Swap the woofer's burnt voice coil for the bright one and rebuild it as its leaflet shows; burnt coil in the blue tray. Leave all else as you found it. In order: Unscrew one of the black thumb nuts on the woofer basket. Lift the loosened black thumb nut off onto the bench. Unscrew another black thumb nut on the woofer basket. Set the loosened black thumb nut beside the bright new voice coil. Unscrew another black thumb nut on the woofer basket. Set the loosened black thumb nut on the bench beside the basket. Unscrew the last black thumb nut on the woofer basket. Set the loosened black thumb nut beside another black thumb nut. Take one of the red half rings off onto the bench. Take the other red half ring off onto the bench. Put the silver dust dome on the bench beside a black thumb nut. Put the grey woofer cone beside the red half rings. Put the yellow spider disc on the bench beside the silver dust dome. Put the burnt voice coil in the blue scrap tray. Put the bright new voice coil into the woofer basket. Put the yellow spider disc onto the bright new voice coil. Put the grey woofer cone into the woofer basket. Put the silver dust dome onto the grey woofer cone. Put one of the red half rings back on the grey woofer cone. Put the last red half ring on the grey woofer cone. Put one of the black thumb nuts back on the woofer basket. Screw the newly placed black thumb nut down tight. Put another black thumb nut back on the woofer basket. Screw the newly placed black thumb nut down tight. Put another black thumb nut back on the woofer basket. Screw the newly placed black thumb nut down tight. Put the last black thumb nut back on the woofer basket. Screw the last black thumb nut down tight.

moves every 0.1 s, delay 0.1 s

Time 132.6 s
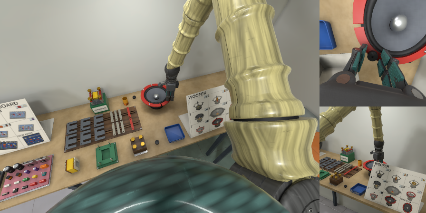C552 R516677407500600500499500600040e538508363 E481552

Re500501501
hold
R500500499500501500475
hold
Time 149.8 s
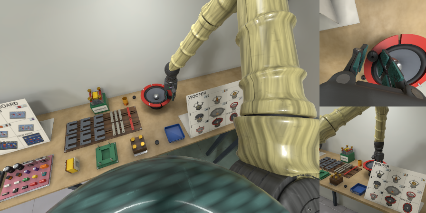C552 R516677407500600500402500520037e559514367 E481552

R500499500500554500500
R499499500500554500500e468491496
R499500500500554500500
R500500500500549500500
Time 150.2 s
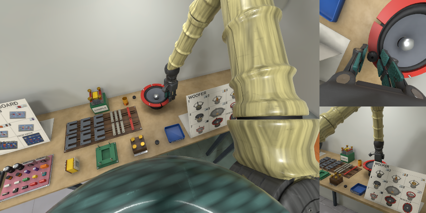C552 R516677407500600500449500586037e545510365 E481552

R500500499500541500482
R500499499500511500500
R500499500500475500500e516502502
R500500500500454500500
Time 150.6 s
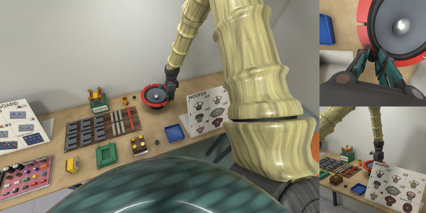C552 R516677407500600500474500597024e539509364 E481552

R500500500500446500500e532505505
R500500500500445500494
R500500500500445500500e537509505
R500500500500445500500
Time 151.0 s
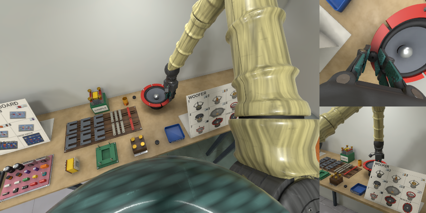C552 R516677406500600500417500555023e548511365 E481552

R500500501500446500500e539514504
R499500501500446500500
R499500501500445500500
R499500501500445500500e535517502
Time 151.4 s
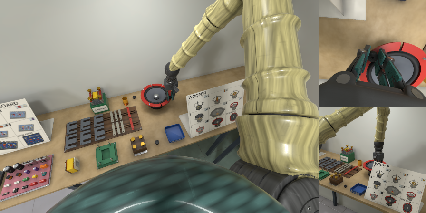C552 R516677406500600500406500465023e567518367 E481552

R499500501500446500500
R500500500500446500500e531518501
R499500500500446500500
R499500500500447500500e524516500
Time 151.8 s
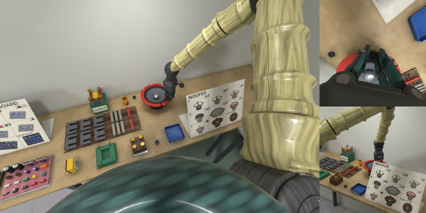C552 R516677406500600500454500411023e578524368 E481552

R499500500500447500500
R499500500500448500500
R499500500500448500500e518514499
R499500500500451500500
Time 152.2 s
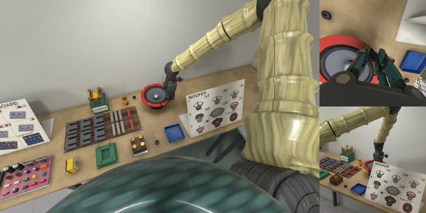C552 R516677407501600500532500405023e586530368 E481552

R500500500499457500514
R500500500499482500500
R499500500500518501500e499498500
R499500499500542500500e494493500
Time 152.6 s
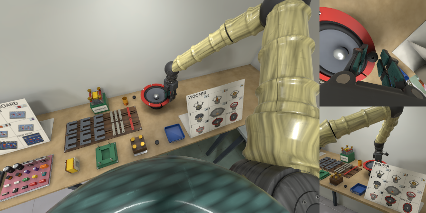C552 R516677407500600500567500426037e591534368 E481552

R500499499500550500500
R499499499500552500500e485487500
R499500499500552500500
R500500499500553500500e482485500
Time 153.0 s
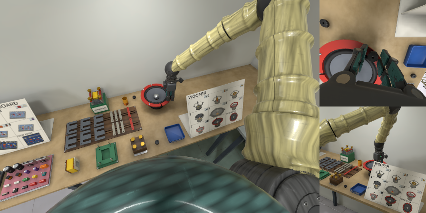C552 R516677407500600500498500400037e586529368 E481552

R499499500500554500500
R499499500500554500500e476485500
R499499500500554500500
R500499499500554500500e472484499
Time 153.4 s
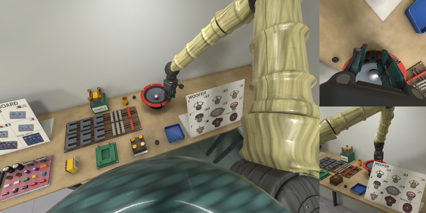C552 R516677407500600500425500434037e577523368 E481552

R500500499500554500500
R499500500500555500500e466485498
R499499500500555500500
R500499499500554500500
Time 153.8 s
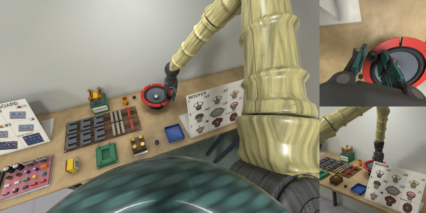C552 R516677407500600500401500512037e563516367 E481552

R500499499500554500500e466489496
R499499500500554500500
R500500500500554500500
R500500500500552500500e471496496
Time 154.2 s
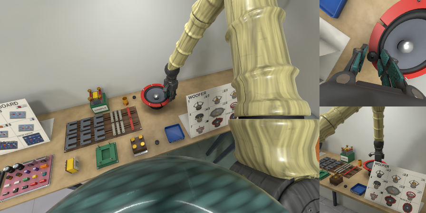C552 R516677407500600500442500581037e547511365 E481552

R499499499500546500500
R499499499500524500482
R500500500500488500500
R501500500500461500500
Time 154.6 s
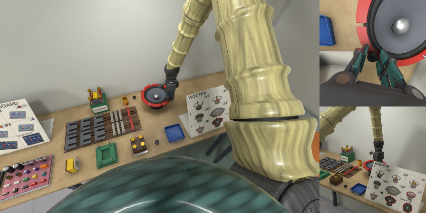C552 R516677407500600500487500599026e537509363 E481552

R501500500500449500500e531506505
R501500500500445500500
R501500501500445500492e537510505
R500500501500445500500
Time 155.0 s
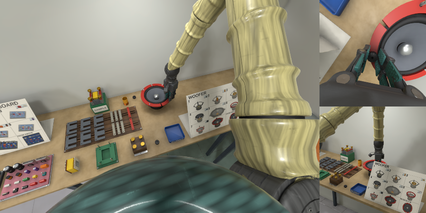C552 R516677406500600500422500562025e549511365 E481552

R500501501500444500500e539514505
R500501501500444500500
R500501502500445500500e537518503
R500501502500445500500
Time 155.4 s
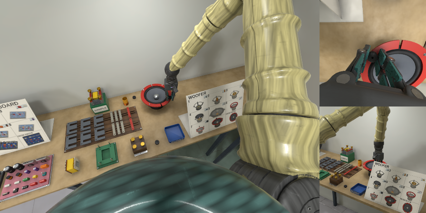C552 R516677406500600500401500484025e564516367 E481552

R500501502501445500500e533519502
R499501502501445500500
R499501502500445500500e527518501
R499501501500445500500
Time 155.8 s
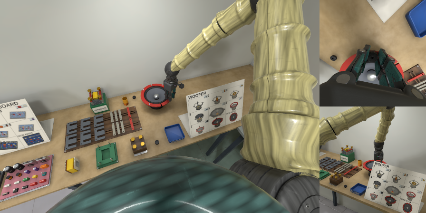C552 R516677406500600500446500416025e578524368 E481552

R499501501500446501500e521516500
R499501501500447501500e519517500
R498501501500447500500e517516500
R498501500500449500500
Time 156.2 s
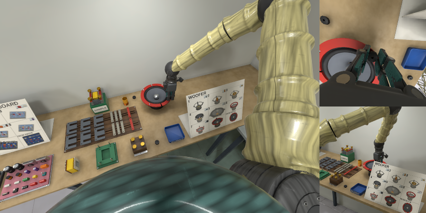C552 R516676407500600500523499403025e587530368 E481552

R498501500500453500500e511511500
R498501500500462500500
R499501500500479501500
hold
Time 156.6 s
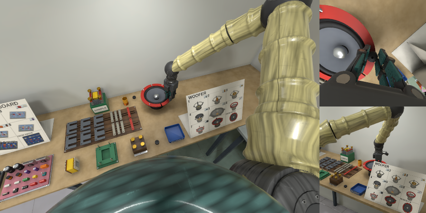C552 R516677407500600500576500435025e592534368 E481552

R499501499500499500500
hold
R499501499500506500512
R499501499500524500500e495498501
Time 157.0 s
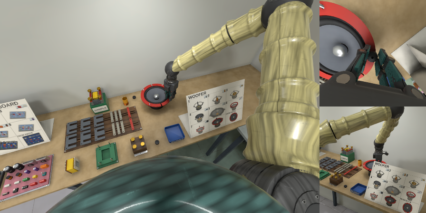C552 R516677407500600500575500433031e592535368 E481552

R499500500500540500500
R499499500500548500500e490490500
R499499500500551500500
R500500499500552500500e486487500
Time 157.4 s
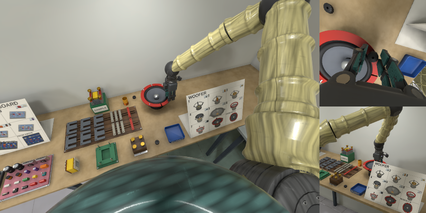C552 R516677407500600500525500403037e589532368 E481552

R500499500500552500500
R500499500500553500500e482485500
R499499500500554500500
R499500499500554500500e476484500
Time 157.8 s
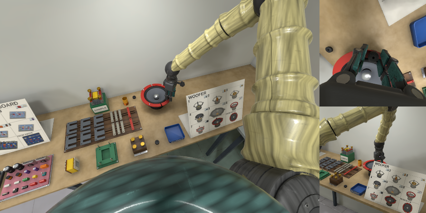C552 R516677407500600500447499415037e582526368 E481552

R499499499501554500500
R499499499500555500500e472483498
R499500499500555500500
R500500500500554500500e468485497
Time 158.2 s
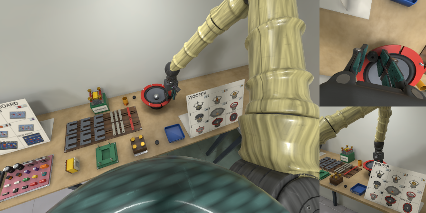C552 R516677407500600500401500483037e570519367 E481552

R500499500500554500500
R500500500500554500500
R499499500500554500500e467489496
R499499500500554500500
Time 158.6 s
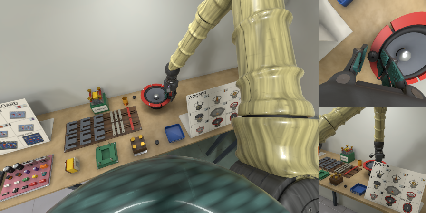C552 R516677407500600500421500561037e554512366 E481552

R500500499500553500500
R500500499500548500500
R499499500500537500482e482497497
R499499500500503500500
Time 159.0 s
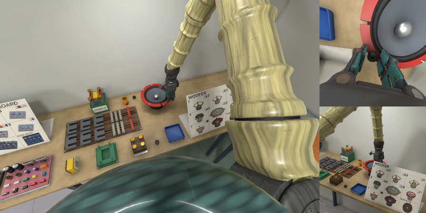C552 R516677407500600500485500599036e540509364 E481552

R501500500500469500500
R501500500500452500500
R501500500500446500500e534508505
R501500500500444500492
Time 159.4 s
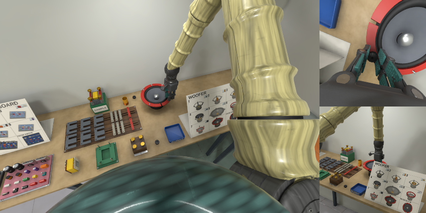C552 R516676406500600500435500576025e549511365 E481552

R501500501500444500500e539512505
R501500501500445500500
R501501501500445500500e538516504
R500501501500444500500e538518503
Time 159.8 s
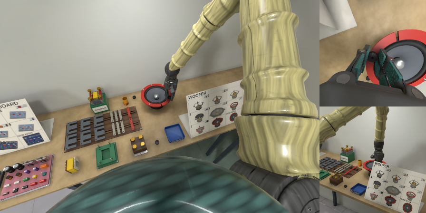C552 R516676406500600500401500513025e561514367 E481552

R500501502500445500500e535520503
R500501502501445500500
R500501501501445500500e529518501
R499501501500446500500
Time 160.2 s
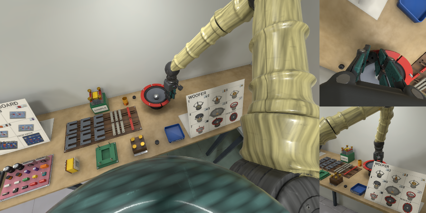C552 R516676406500600500424500435025e575522368 E481552

R500501501500447500500e524516500
R499501501500447500500
R499501500500447500500e518515500
R499501500500448500500
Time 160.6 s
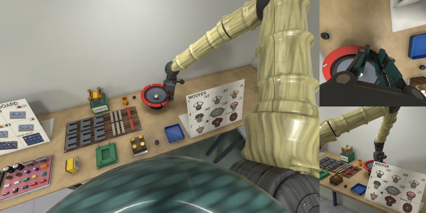C552 R516676407500600499494499400025e585529368 E481552

R499501500500448500500e516513499
R499501500500451500500
R499501499500456500500
R499499499500470500500e508506499
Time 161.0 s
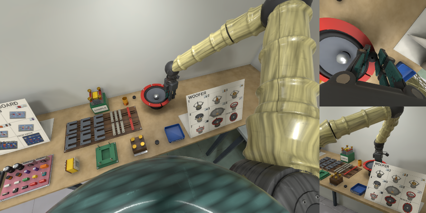C552 R516676407500600500564500423025e592534368 E481552

R499497499500488500500
hold
hold
hold
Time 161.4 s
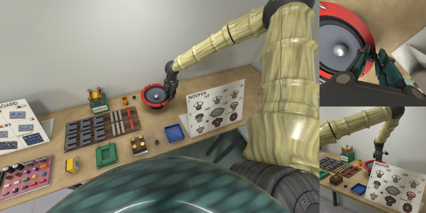C552 R516676407500600500577500437025e594535367 E481552

R499489498
R499479496
R497471489
R495471480500503500500e509481489
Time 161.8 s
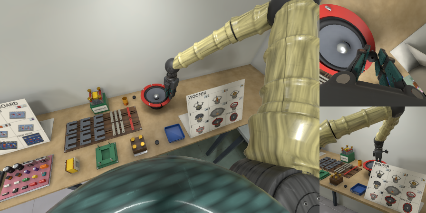C552 R515668404500600500577500436025e596530364 E481552

R494479474500515500500e504482491
R493491471499528500500e495483495
R491501466499534500500e487484499
R490507459499535500500e480485501
